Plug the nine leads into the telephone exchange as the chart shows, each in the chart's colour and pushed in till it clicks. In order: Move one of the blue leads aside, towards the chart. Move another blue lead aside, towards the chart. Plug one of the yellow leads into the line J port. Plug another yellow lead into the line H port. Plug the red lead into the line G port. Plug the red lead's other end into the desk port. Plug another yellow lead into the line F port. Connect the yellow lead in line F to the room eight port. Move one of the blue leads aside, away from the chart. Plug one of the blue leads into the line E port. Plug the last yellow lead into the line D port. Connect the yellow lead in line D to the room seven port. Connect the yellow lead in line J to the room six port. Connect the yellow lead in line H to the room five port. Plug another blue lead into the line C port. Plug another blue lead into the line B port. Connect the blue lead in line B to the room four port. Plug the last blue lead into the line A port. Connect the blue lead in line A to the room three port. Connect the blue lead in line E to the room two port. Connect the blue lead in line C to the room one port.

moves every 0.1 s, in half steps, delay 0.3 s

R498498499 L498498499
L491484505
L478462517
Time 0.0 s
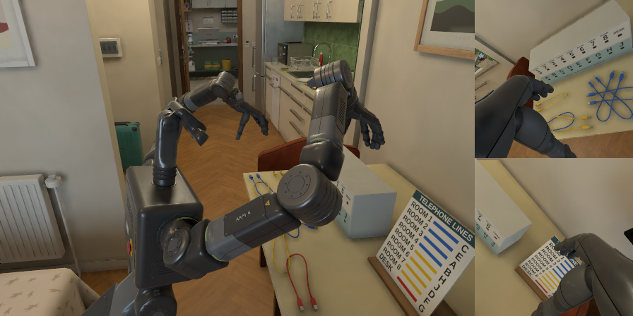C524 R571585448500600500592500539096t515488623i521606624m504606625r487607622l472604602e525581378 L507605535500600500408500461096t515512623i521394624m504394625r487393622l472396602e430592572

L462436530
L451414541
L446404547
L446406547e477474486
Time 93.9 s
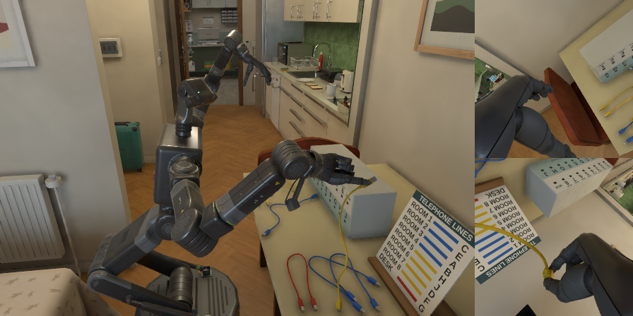C524 R571601427596517477513546588000t515536624i516557626m506545563r490543556l478542551e464626413 L517575631500600500401500490096t515512623i521394624m504394625r487393622l472396602e458584668

R487572616452514517500
R486580610453512518500
R484586602455510522500
R483596595456508524500
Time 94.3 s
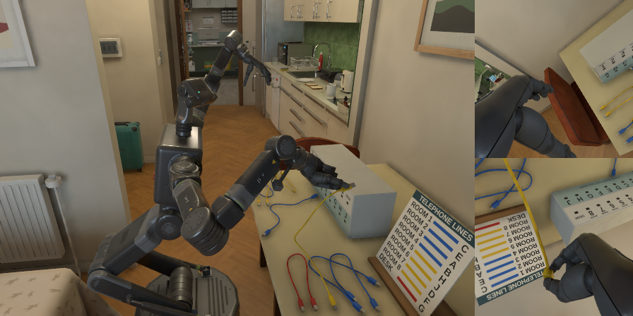C524 R568618452590518460515574566000t515537624i516557626m506545563r490543556l478542551e473627415 L517575631500600500401500490096t515512623i521394624m504394625r487393622l472396602e458584668

R483602586456506524500
R484610579459502522500e583518574
R487612573464500517500e568500572
R505612563468502508500e563506575
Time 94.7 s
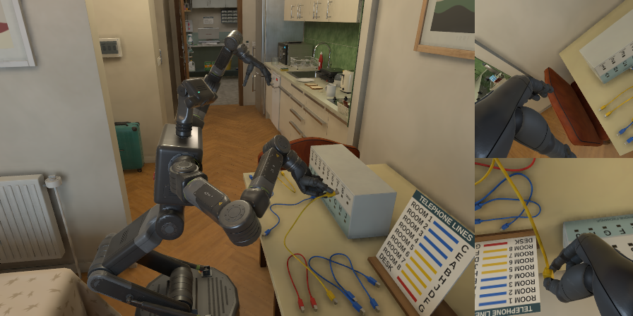C524 R565640476583514446504595532000t515537624i516557626m506545563r490543556l478542551e501631432 L517575631500600500401500490096t515512623i521394624m504394625r487393622l472396602e458584668

R526612556471500502500e557528581
R556604545482500501500e542542570
R577582533493500499500
R569556518
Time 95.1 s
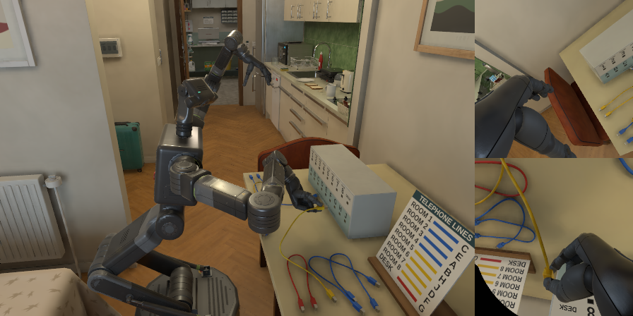C524 R564660489581508443496600508000t515537624i516557626m506545563r490543556l478542551e512632444 L517575631500600500401500490096t515512623i521394624m504394625r487393622l472396602e458584668

R548530506
R525510500
R508502498501498502500
hold
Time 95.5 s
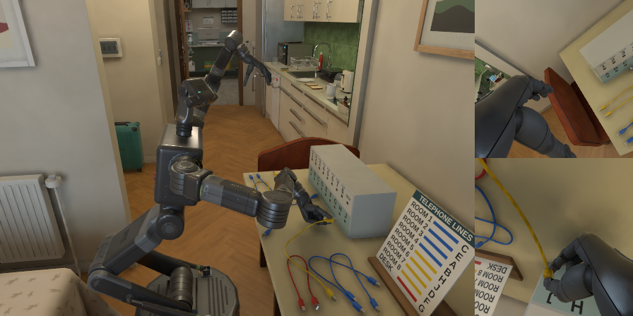C524 R577679497581502441496600498000t515537624i516557626m506545563r490543556l478542551e519640457 L517575631500600500401500490096t515512623i521394624m504394625r487393622l472396602e458584668

hold
hold
Rt504527488i506470484
hold
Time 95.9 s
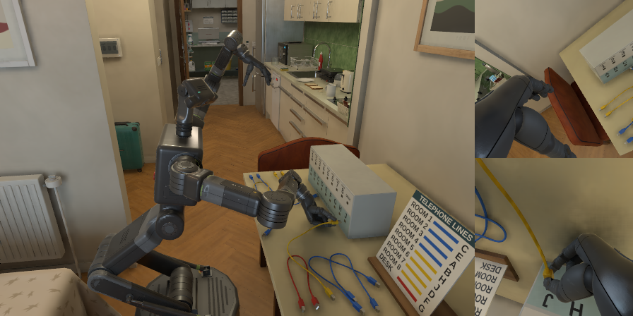C524 R581681497582503442495600499000t515537624i516557626m506545563r490543556l478542551e519640458 L517575631500600500401500490096t515512623i521394624m504394625r487393622l472396602e458584668

R498496496
hold
hold
R499498498
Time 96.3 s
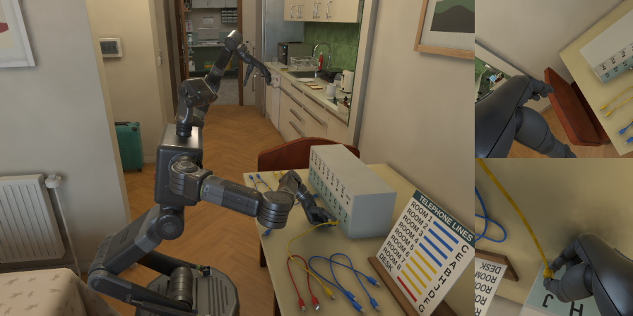C524 R581681497582503442495600499000t515536624i516557626m506545563r490543556l478542551e519640458 L517575631500600500401500490096t515512623i521394624m504394625r487393622l472396602e458584668

hold
Re502490499
Re506470503
Re508454507
Re507450510
Re507450512
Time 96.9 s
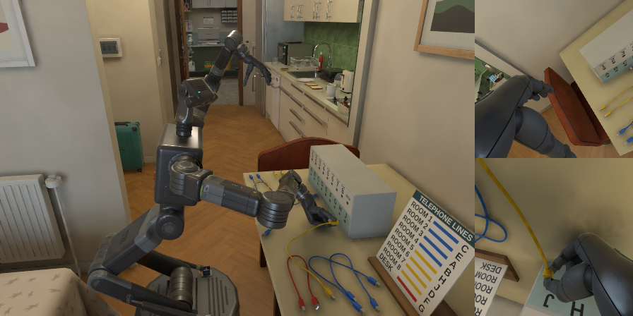C524 R581680497582503442495600499000t515536624i516557626m506545563r490543556l478542551e520638458 L517575631500600500401500490096t515512623i521394624m504394625r487393622l472396602e458585668

Re506456515
hold
hold
hold
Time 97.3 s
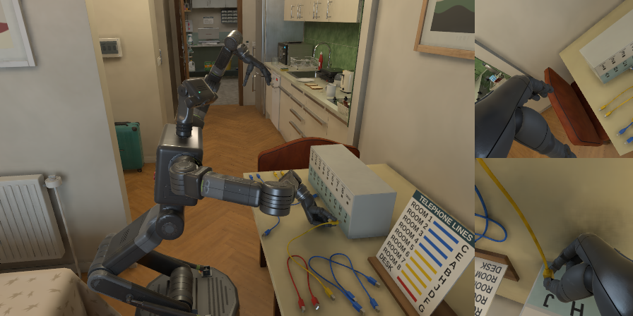C524 R581680497582503442496600499000t515536624i516557626m506545563r490543556l478542551e521627461 L517575631500600500401500490096t515512623i521394624m504394625r487393622l472396602e458584668

hold
R504498503503502501500
R508498507505504502500
R512498505504502500500
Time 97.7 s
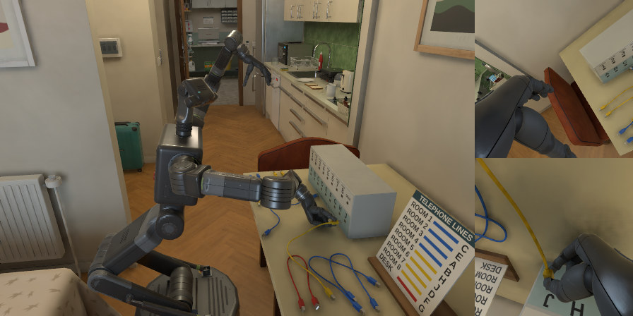C524 R581680497582503442495600499000t515536624i516557626m506545563r490543556l478542551e521627461 L517575631500600500401500490096t515512623i521394624m504394625r487393622l472396602e458584668

R513498502
R512498501
R509496500
R508496498
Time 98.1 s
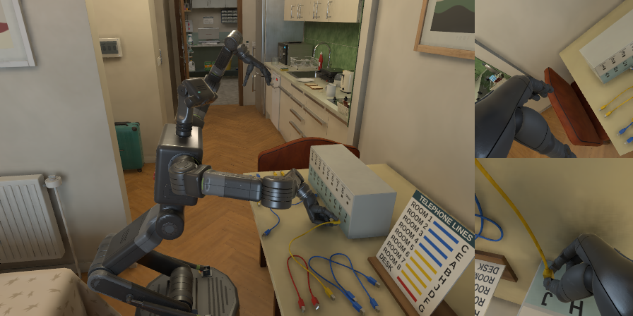C524 R583680498581505441495600501000t515536624i516557626m506545563r490543556l478542551e522627462 L517575631500600500401500490096t515512623i521394624m504394625r487393622l472396602e458584668

R506498499
hold
hold
hold
